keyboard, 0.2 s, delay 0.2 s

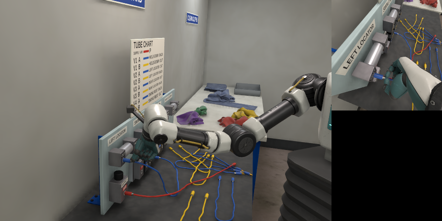R -102 471 983, -50 85 -16, 29 34 89, 0, tips 16 37 108, 19 52 110, 7 45 63, -10 43 55, -22 42 51. Base. Camera 1510, 1 26 96, 100 -3 0

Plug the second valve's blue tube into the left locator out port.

> a1 r1 z24 thumb -2 -16 1 index -3 19 2 middle 0 -2 3 ring 0 -2 4 little -1 -1 3
